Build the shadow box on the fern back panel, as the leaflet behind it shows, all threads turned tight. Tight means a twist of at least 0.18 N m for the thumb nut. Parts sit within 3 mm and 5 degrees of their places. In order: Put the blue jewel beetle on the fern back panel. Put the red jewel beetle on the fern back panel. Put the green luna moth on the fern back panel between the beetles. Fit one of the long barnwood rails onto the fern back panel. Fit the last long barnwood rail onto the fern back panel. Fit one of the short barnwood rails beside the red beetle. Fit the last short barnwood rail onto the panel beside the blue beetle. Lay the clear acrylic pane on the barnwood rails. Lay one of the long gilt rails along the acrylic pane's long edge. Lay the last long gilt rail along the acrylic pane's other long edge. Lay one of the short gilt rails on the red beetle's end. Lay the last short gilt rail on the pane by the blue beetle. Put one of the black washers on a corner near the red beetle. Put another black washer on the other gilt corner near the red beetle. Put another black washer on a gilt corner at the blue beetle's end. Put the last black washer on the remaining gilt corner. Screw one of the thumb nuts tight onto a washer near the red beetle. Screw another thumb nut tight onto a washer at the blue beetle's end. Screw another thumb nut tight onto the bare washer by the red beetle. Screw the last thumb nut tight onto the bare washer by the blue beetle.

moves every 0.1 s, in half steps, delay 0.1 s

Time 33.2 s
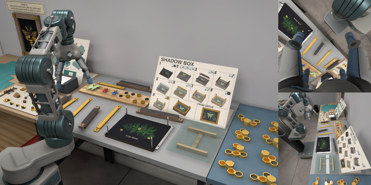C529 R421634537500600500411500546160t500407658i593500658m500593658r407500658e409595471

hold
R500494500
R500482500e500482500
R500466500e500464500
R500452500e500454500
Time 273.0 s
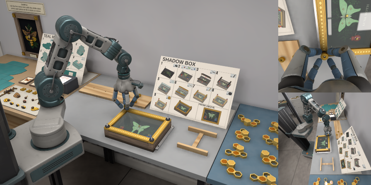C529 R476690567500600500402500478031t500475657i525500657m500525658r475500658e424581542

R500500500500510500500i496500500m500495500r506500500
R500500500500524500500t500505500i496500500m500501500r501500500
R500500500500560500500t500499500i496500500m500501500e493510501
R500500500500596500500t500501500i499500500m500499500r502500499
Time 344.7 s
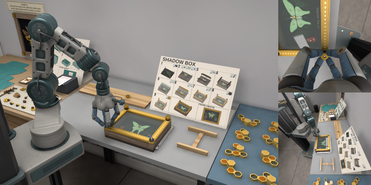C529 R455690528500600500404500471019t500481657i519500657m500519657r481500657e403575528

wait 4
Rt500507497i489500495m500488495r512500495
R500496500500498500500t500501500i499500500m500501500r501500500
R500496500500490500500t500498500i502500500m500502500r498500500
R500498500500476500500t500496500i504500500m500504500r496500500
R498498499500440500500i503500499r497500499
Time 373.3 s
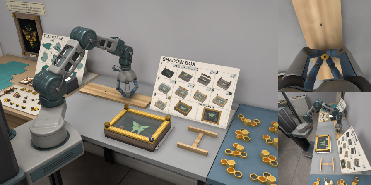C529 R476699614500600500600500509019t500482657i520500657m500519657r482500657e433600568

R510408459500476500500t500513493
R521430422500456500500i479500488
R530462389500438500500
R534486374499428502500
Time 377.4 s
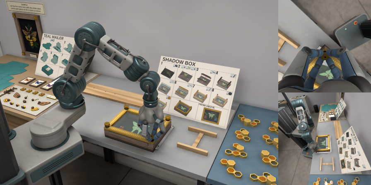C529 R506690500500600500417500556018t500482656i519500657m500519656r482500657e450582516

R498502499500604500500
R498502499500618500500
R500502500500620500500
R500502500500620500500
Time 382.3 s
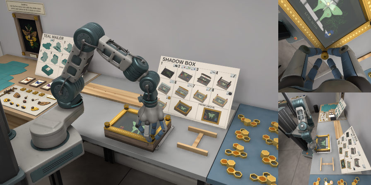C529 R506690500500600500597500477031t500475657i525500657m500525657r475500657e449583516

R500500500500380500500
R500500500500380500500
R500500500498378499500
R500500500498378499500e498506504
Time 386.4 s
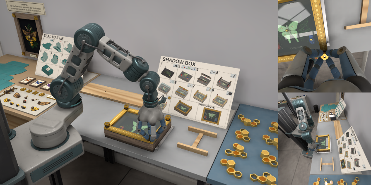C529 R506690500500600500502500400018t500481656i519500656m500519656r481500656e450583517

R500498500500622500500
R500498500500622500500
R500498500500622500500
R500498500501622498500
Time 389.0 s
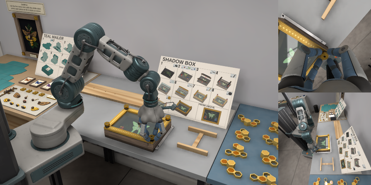C529 R506690500500600500447500415030t500476656i525500657m500524657r476500657e450583517

R500500500500378500500i501500500
R499500502500378500500i501500500m500501500r499500500
R500500500500378500500
R501500498500378500500
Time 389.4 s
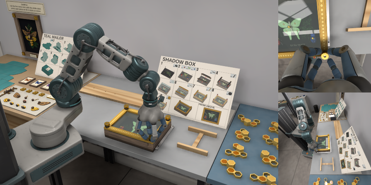C529 R506690500500600500532500405033t500474657i526500657m500526657r474500657e449583517

R500500500500378500500
R500500500500378500500
R500500500500378500500
R500500500500378500500
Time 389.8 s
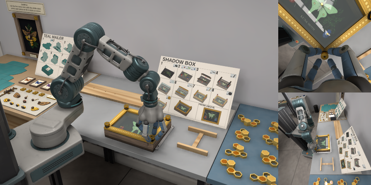C529 R506690500500600500597500476033t500474657i526500657m500526657r473500657e450582516

R500500500500378500500
R500500500500378500500
R500500500498378499500e497504503
R500500500498378499500
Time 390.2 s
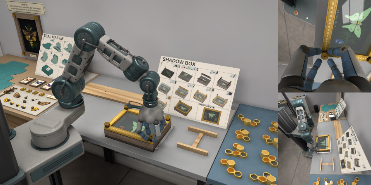C529 R506690500500600500579499561033t500474657i526500657m500526657r473500657e450582516

R499498502499378502500
R500498500499378502500
R501500498500378500500
R500500500500378500500
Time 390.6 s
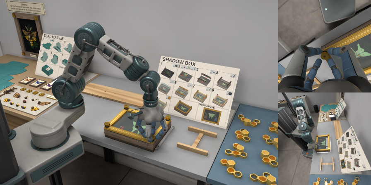C529 R506690500500600500503500600033t500474657i526500657m500526657r473500657e450582516

R500500500500380500500
R500500500500380500500
R500500500500386500500
R500500500500426500500e497504503
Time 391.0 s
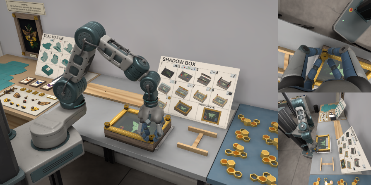C529 R506690500500600500425500566033t500474657i526500657m500527657r473500657e451581516

hold
hold
hold
R500500500500500500500
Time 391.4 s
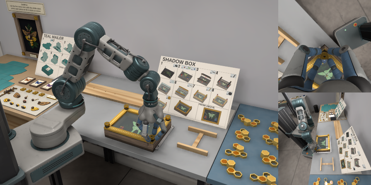C529 R506690500500600500412500548033t500474657i526500657m500526657r473500657e450582516

hold
R500500500t500504500i495500500m500496500r505500500
R500502500500502500500
R500500500500508500500t500505500i495500500m500496500
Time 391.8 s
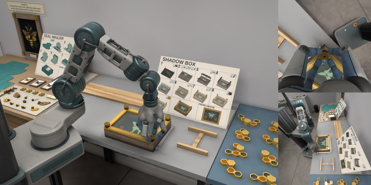C529 R506690500500600500412500547032t500475657i526500657m500526657r474500657e450582516

R500500500500514500500t500505500i495500500m500495500r505500500
R500500500500540500500t500505500i495500500r505500500
R500500500500578500500t500499500i499500500m500495500r502500500
R500500500500608500500t500503498i494500497m500495497r505500497
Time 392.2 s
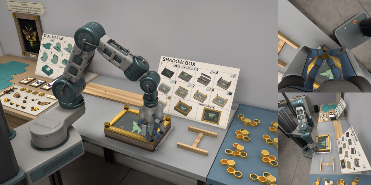C529 R506690500500600500420500560023t500480658i521500658m500521658r479500658e450582516

R500500500500618500500t500509495i486500493m500487493r513500493
R500500500500622500500t500515493i479500488m500481489r521500488
R500500500500622500500t500514493i478500488m500480489r521500488
R500498500500622500500
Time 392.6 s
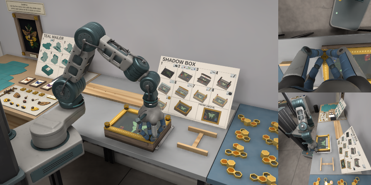C529 R506690500500600500489500599019t500481657i519500657m500519657r481500657e450582516

R500498500500622500500
R500498500500622500500
R500498500500622500500r520500489
R500498500500622500500
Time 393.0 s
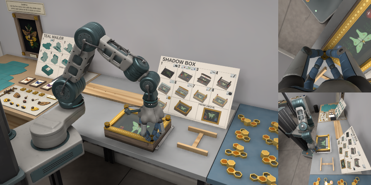C529 R506690500500600500571500571018t500481656i519500657m500519656r481500656e450582516

R500498500500622500500
R500498500500622500500e497508503
R500498500501622498500
R500498500501622498500
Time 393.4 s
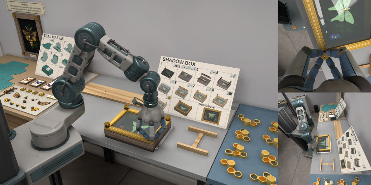C529 R506690500499600500599501490018t500481656i519500657m500519656r481500656e450583517

R500498500500622500500
R500498500500622500500
R500498500500622500500
R500498500500622500500
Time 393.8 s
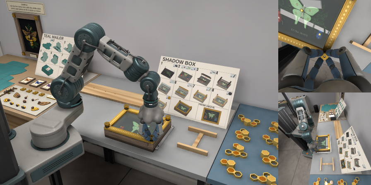C529 R506690500500600500555500416018t500481656i518500657m500519656r481500657e450583517

R500498500500622500500
R500498500501622498500
R500498500501622498500
R500498500500622500500
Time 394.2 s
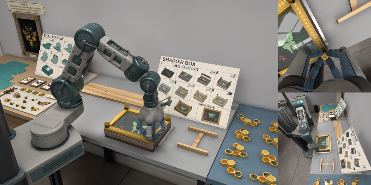C529 R506690500500600500469500405018t500481656i518500657m500519656r481500656e450583517

R500498500500622500500
R500498500500622500500e495504502
R500498500500622500500
R500498500500596500500
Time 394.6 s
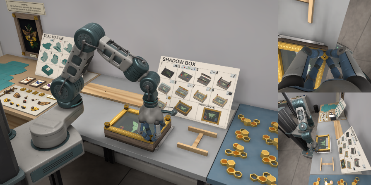C529 R506690500500600500407500464018t500481656i518500657m500519656r481500656e450583517

R500498500500548500500
hold
hold
Rt500510495i484499491m500485492r516499492
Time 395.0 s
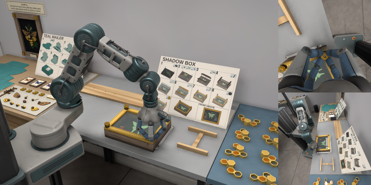C529 R506690500500600500400500507018t500481656i518500657m500519656r481500656e449584517

R500498500500498500500t500503499i494500498m500495498r505500498
R500498500500490500500t500499500i501500500m500501500r499500500
R500498500500476500500t500497500i503500500m500503500r497500500
R500498500500440500500t500496500i504500500m500504500r496500500
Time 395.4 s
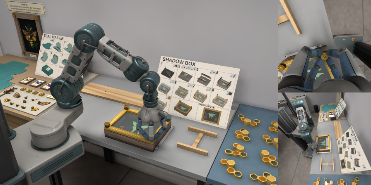C529 R506690500500600500400500501021t500480657i520500657m500520657r479500657e449583517

R500500500500404500500
R500500500500384500500i503500500
R500500500500380500500t500499500
R500500500500378500500t500498500i502500500m500501500r499500500
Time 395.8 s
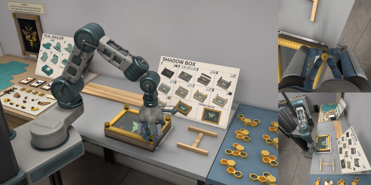C529 R506690500500600500422500437028t500477657i524500657m500524657r476500657e450583517

R498500499500378500500m500502500r498500500e495502502
R498500499500378500500
R499500502500378500500
R502500501500378500500
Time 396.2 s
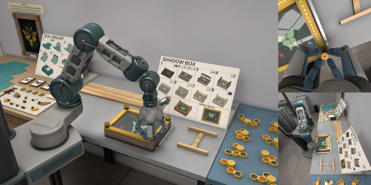C529 R506690500500600500500500400031t500475657i525500657m500525657r475500657e449583517

R501500498500378500500
R498500499500378500500
R500500500500380500500
R502500501500380500500
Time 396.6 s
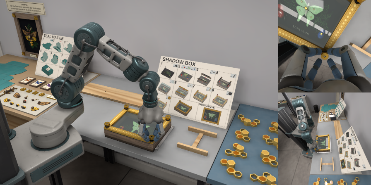C529 R506690500500600500578500437032t500475657i525500657m500526657r474500657e450583516

R500500500500378500500e497502501
R500500500500378500500
R500500500498378499500
R500498500498378499500
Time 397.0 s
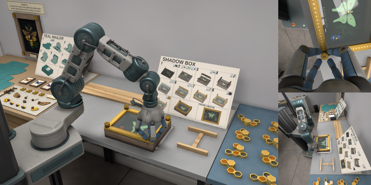C529 R506690500501600500595499531032t500475657i525500657m500526657r474500657e450583516

R500500500499378502500
R500500500499378502500
R500500500500378500500
R500500500500378500500
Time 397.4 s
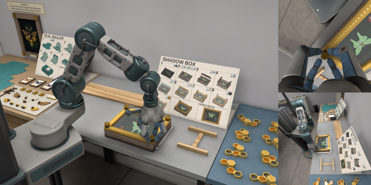C529 R506690500500600500535500594032t500475657i525500657m500526657r474500657e450582516

R498500499500378500500e497502501
R500500500500378500500
R499498502500378500500
R500500500500380500500
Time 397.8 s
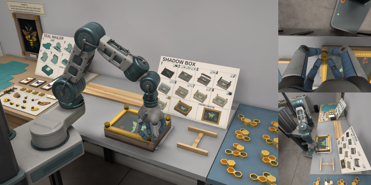C529 R506690500500600500459500591032t500475657i525500657m500526657r474500657e450582516

R501500498500388500500
R500500500501428498500
R500500500501472498500
hold
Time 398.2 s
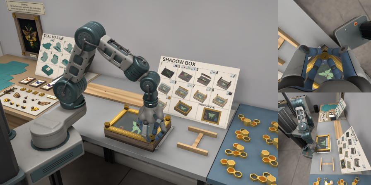C529 R506690500500600500412500548032t500475657i525500657m500526657r474500657e451582516

R500500500
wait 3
R500502500
hold
hold
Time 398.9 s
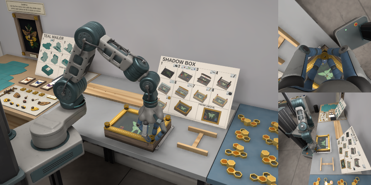C529 R506690500500600500412500548032t500475657i525500657m500526657r474500657e451582516

hold
Rt500504500i495500500m500496500r504500500
R500500500500502500500
R500500500500510500500r504500500
R500500500500524500500t500504500i495500500m500496500r504500500
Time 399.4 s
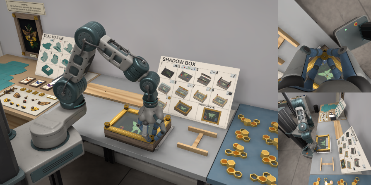C529 R506690500500600500413500549026t500478657i522500657m500523657r477500657e451582516

R500500500500560500500i499500500m500496501r504500501
R500500500500596500500t500501501r504500501
R499500502499614502500t500501500i495500498m500497499r503500499
R500500500499620502500t500507497i486500494m500489494r511500494
